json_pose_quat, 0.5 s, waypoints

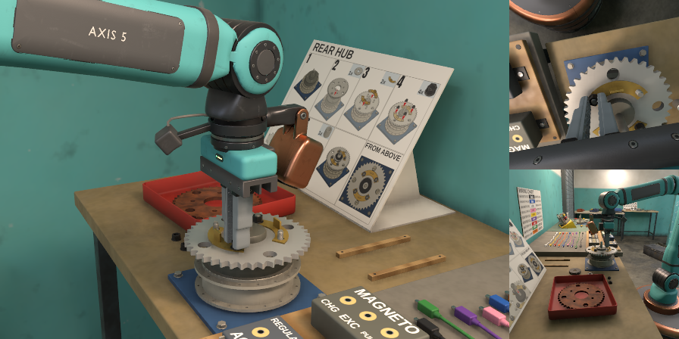R 499 139 105, -1 1 -100, -5 100 1, 12. Base. Camera 180 -513 438, 44 84 -32, 89 -46 0
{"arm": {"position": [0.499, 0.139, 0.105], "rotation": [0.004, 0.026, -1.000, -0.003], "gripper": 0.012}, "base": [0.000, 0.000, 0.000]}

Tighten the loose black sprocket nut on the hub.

{"arm": {"position": [0.500, 0.139, 0.105], "rotation": [0.000, -0.566, -0.824, 0.000], "gripper": 0.000}}
